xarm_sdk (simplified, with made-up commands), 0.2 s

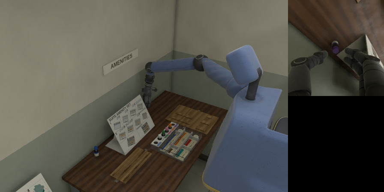R 954 -532 120, 6 17 -98, -71 70 8, 50, tips 0 -37 177, 15 36 178, -15 35 178. Base. Camera -95 1083 1365, 47 -72 -52, -84 -55 0
arm.set_servo_cartesian([954.4, -531.8, 119.9, 175.6, 9.7, -135.0])
arm.set_gripper_position(277)
arm.move_thumb(0.0, -36.6, 176.7)
arm.move_index(15.2, 35.7, 178.0)
arm.move_middle(-15.2, 35.5, 177.8)
base.move(0.0, 0.0, 0.0)

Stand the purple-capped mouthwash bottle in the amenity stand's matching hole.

arm.set_servo_cartesian([957.6, -532.0, 119.9, 176.5, 9.8, -135.3])
arm.set_gripper_position(276)
arm.move_thumb(0.0, -36.4, 176.6)
arm.move_middle(-15.2, 35.5, 177.7)
